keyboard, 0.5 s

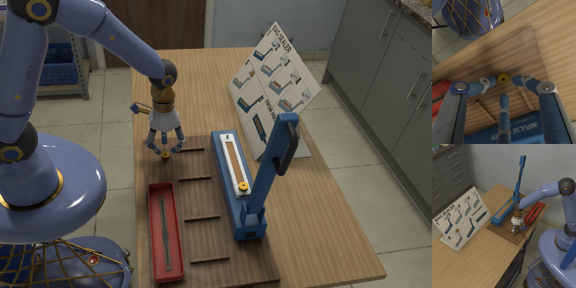R -100 757 789, 0 100 0, 74 0 67, 35, tips 0 -25 146, 22 13 146, -21 13 146. Base. Camera 818, 4 68 73, 100 -7 0

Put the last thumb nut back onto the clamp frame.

> a1 f8 x1
